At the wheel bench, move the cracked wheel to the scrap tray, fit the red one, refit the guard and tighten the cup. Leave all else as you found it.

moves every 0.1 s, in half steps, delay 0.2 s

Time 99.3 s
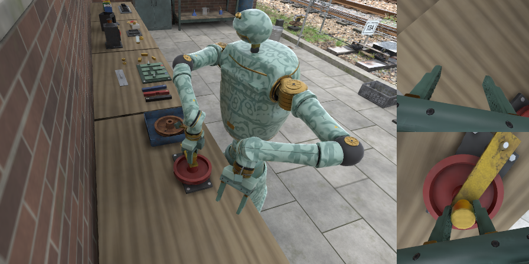C539 R501689439499600500553501585035e487613507 L532682375474590464419500559072e618627390

R504502501500594500500
R504502501500578500500
R504502501500544500500
R504502501500514500500
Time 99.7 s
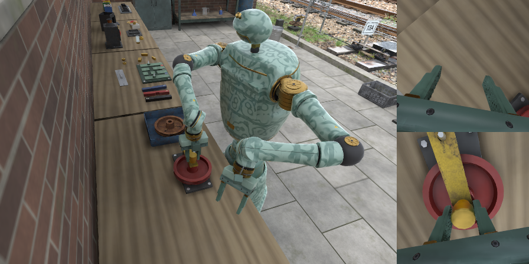C539 R501689439500600500598500522035e487613507 L532682375474590464419500559072e618627390

hold
R502502501500500500500
R503502500500500500512
hold
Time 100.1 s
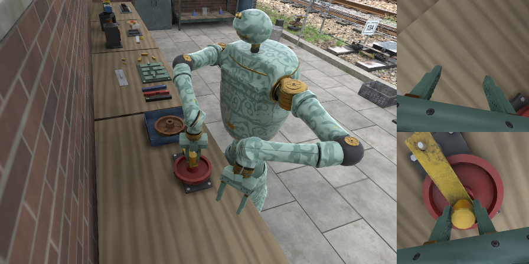C539 R502689439500600500600500502035e487613507 L532682375474590464419500559072e618627390

hold
hold
R500498503500494500500
R500498503500468500500
